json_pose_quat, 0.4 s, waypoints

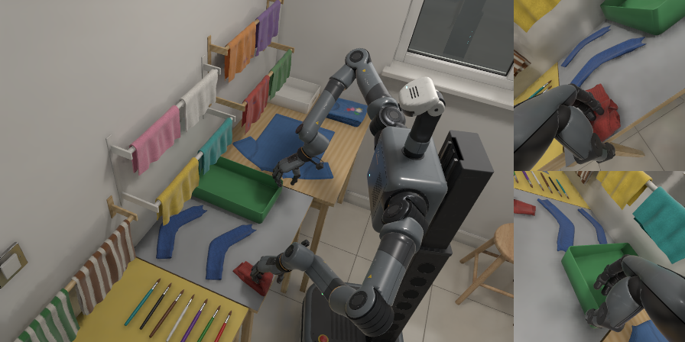R 408 -212 126, -1 -1 -100, 97 22 -1, 35, tips 17 21 124, 26 72 125, 6 72 125, -15 73 121. L 431 186 39, -9 2 -100, -95 29 10, 52, tips 17 -13 124, 27 -81 125, 6 -81 125, -16 -81 121. Base. Camera 465 1039 1346, 4 -73 -68, -99 -12 7
{"right": {"position": [0.408, -0.212, 0.126], "rotation": [0.001, -0.623, -0.783, 0.005], "gripper": 0.035, "thumb": [0.017, 0.021, 0.124], "index": [0.026, 0.072, 0.125], "middle": [0.006, 0.072, 0.125], "ring": [-0.015, 0.073, 0.121]}, "left": {"position": [0.431, 0.186, 0.039], "rotation": [0.033, 0.593, -0.804, -0.035], "gripper": 0.052, "thumb": [0.017, -0.013, 0.124], "index": [0.027, -0.081, 0.125], "middle": [0.006, -0.081, 0.125], "ring": [-0.016, -0.081, 0.121]}, "base": [0.000, 0.000, 0.000]}

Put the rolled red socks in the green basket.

{"right": {"thumb": [0.017, 0.020, 0.124], "index": [0.026, 0.073, 0.125]}, "left": {"position": [0.422, 0.189, 0.024], "rotation": [0.006, 0.595, -0.804, -0.001], "gripper": 0.053, "thumb": [0.017, -0.012, 0.124], "index": [0.026, -0.081, 0.125], "ring": [-0.015, -0.082, 0.121]}}
